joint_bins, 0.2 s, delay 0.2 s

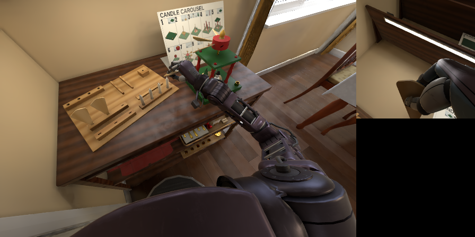R joints 25 46 -28 122 35 -15 25, 521 -75 187, 65 61 -46, 39 25 89, 1, tips 13 31 104, 17 43 106, 3 45 104, -10 40 102, -23 40 91. Torso joints 537. Base. Camera 119 -17 484, 53 -12 -84, -22 -98 0

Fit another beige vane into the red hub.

121 172 128 118 121 170 125 1 128 128 128 128 128 128 128 128 128 128 128 128 128 128 128 128 128 128 128
